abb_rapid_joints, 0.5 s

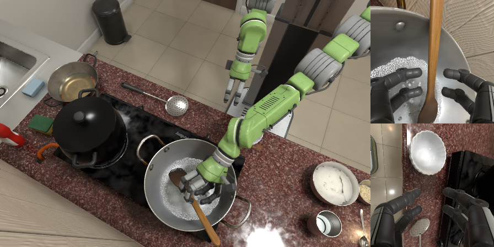R joints -8 -20 51 115 105 165 105, 458 -147 169, 47 6 -88, 87 12 47, 40, tips 19 -28 146, 18 28 146, -18 28 146, -18 -28 147. L joints -24 70 0 20 155 43 -25, 860 -114 180, 79 -20 -58, 36 -61 71, 33, tips 18 25 130, 18 -24 130, -18 -24 130, -18 24 130. Torso joints 704. Camera 975 -65 925, -40 -22 -89, -46 89 -2
T_ROB_R: MoveAbsJ [-8.0,-19.7,51.0,115.3,104.8,164.8,105.2], vmax, fine, tool0;
T_ROB_R: g_MoveTo 40.4;
T_ROB_R: Set_thumb [18.6,-28.0,146.1];
T_ROB_R: Set_index [18.4,28.4,146.2];
T_ROB_R: Set_middle [-18.4,27.9,146.3];
T_ROB_R: Set_ring [-18.4,-28.3,146.8];
T_ROB_L: MoveAbsJ [-24.2,70.5,-0.3,20.2,155.4,42.8,-24.5], vmax, fine, tool0;
T_ROB_L: g_MoveTo 33.1;
T_ROB_L: Set_thumb [18.4,24.9,130.0];
T_ROB_L: Set_index [18.4,-24.2,130.1];
T_ROB_L: Set_middle [-18.4,-24.2,130.1];
T_ROB_L: Set_ring [-18.4,24.4,130.3];
Set_torso [704.3];

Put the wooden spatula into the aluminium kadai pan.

T_ROB_R: MoveAbsJ [-8.0,-19.8,51.1,115.3,104.7,164.9,105.2], vmax, fine, tool0;
T_ROB_R: g_MoveTo 40.9;
T_ROB_R: Set_index [18.4,28.5,146.1];
T_ROB_R: Set_middle [-18.4,27.8,146.3];
T_ROB_R: Set_ring [-18.4,-28.2,146.9];
T_ROB_L: MoveAbsJ [-24.3,59.1,12.3,27.0,154.7,52.0,-29.6], vmax, fine, tool0;
T_ROB_L: g_MoveTo 42.1;
T_ROB_L: Set_thumb [18.4,28.9,130.0];
T_ROB_L: Set_index [18.4,-29.3,130.1];
T_ROB_L: Set_middle [-18.4,-29.3,130.1];
T_ROB_L: Set_ring [-18.4,28.5,130.3];
